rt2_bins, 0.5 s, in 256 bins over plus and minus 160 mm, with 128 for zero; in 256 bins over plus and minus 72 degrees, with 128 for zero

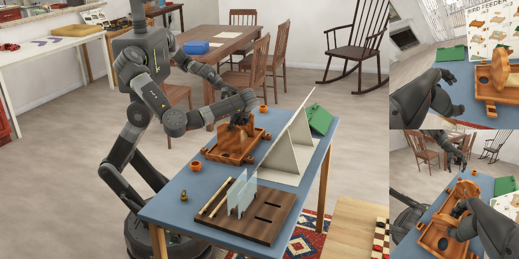R 409 -122 138, -47 -4 -88, 13 98 -11, 25, tips 16 26 124, 24 66 126, 6 67 125, -10 41 64, -22 40 57. L 371 188 113, 18 -33 -93, -96 -25 -10, 60, tips 15 -9 124, 24 -84 125, 7 -84 125, -9 -40 66, -21 -40 59. Base. Camera 655 -1562 860, -25 86 -44, 97 24 -8

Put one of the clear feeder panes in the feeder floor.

0 155 77 154 128 126 99 207 128 130 128 128 126 128 128 127 129 128 127 130 129 128 129 128 128 128 128 128 128 94 128 128 128 128 128 128 128 128 128 128 128 128 128 128 128 128 128 128
